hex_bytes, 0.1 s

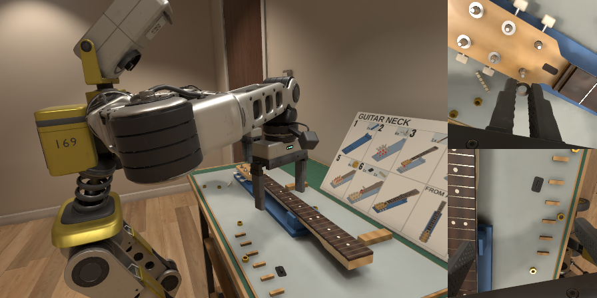R 103 239 495, 0 100 -1, -82 -1 -57, 110. L 70 284 902, 0 100 0, 53 0 -85, 15. Base. Camera 402, -2 26 97, 100 8 0

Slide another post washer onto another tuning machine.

8008008008008008000008087FE803800800800FFF800800800
